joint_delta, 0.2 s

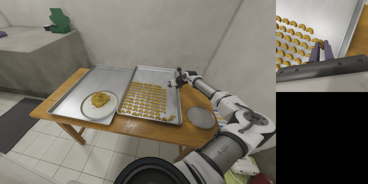R joints 50 93 -101 79 -77 43 -13, 932 -32 70, 47 37 -80, 61 -79 0, 14. Torso joints 521. Base. Camera 248 25 616, 68 22 -70, 30 -95 0

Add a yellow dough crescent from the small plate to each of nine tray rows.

R444438546383563562300499 B500500500
